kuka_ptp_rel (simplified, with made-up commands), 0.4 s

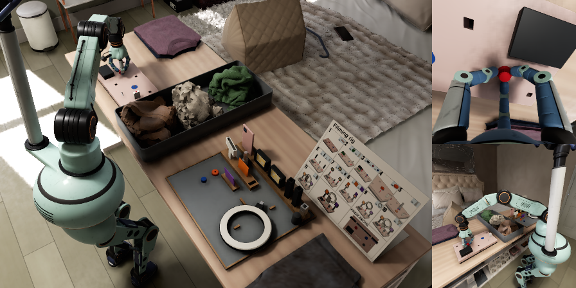R joints -37 55 60 -4 59 -19, 494 402 851, -3 2 -100, 53 85 0, 25, tips 0 -20 145, 18 11 146, -18 11 145. Torso joints 266. Base. Camera -498 -999 2098, 53 42 -74, 62 -78 -1

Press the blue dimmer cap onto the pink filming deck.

PTP_REL {A1 0.25, A2 -5.68, A3 2.52, A4 0.17, A5 3.14, A6 -0.52}
GRIP(31.5)
SET_thumb({thumb_x 0.0, thumb_y -1.5, thumb_z 0.6})
SET_index({index_x 1.7, index_y 0.7, index_z 1.0})
SET_middle({middle_x -1.2, middle_y 0.5, middle_z 0.8})
